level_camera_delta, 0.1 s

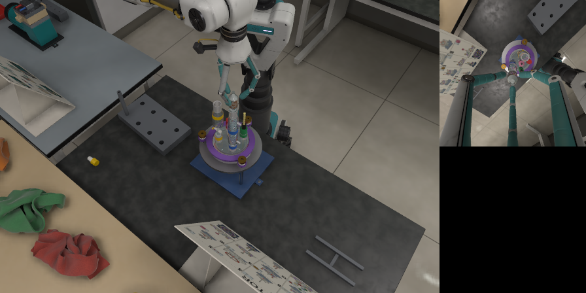R 20 709 654, 0 100 0, 46 0 89, 35, tips 0 -24 200, 20 12 199, -21 12 199. Base. Camera 1130, -2 82 57, 100 2 0

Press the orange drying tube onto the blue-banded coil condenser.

R500507500500500500501t500500500i500500500m500500500 B500500500
